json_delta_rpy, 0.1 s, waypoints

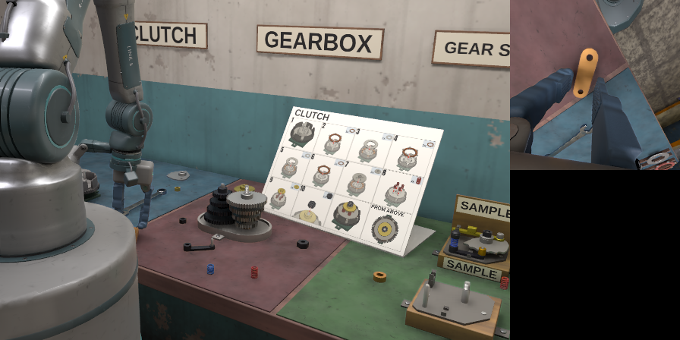R 332 270 43, -9 8 -99, -76 64 12, 36. Base. Camera -215 -680 497, 69 66 -29, 70 -71 2

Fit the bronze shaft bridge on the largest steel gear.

{"arm": {"position": {"x": -0.1, "y": -0.1, "z": 0.0}}, "base": {"forward": 0.2, "left": 0.5, "turn_left": 0.0}}
